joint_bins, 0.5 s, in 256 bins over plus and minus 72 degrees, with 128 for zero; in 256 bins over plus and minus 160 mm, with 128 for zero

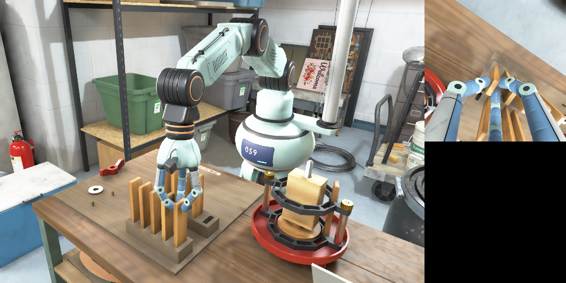R joints -9 55 49 3 63 96, 697 132 153, 13 9 -99, 3 -100 -8, 16, tips 0 -18 147, 11 7 147, -14 9 147. Torso joints 320. Base. Camera 1121 528 549, -74 -54 -39, -60 80 4

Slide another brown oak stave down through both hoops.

128 128 128 128 128 128 0 128 141 121 116 120 119 142 119 120 128 128 128 128
